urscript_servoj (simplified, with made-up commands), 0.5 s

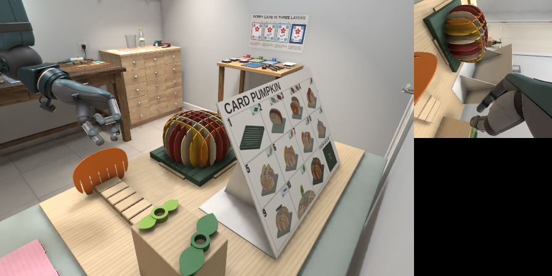R joints 100 70 107 -61 -57, -65 -568 1020, -60 -47 -65, 53 -84 12, 3, tips 16 33 125, 16 60 126, 7 43 74. Torso joints 941. Base. Camera -459 -818 1246, 88 9 -47, 11 -99 1
servoj([1.7503, 1.2209, 1.8731, -1.0644, -1.0013])
rq_move(247)
set_thumb([0.016, 0.033, 0.125])
set_index([0.016, 0.060, 0.126])
set_middle([0.007, 0.043, 0.074])
set_torso([0.941])
set_base([0.000, 0.000, 0.0000])

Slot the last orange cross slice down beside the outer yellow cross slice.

servoj([1.7522, 1.2215, 1.8720, -1.0639, -1.0029])
rq_move(246)
set_thumb([0.015, 0.034, 0.125])
set_index([0.015, 0.059, 0.126])
set_base([0.086, -0.006, -0.1479])
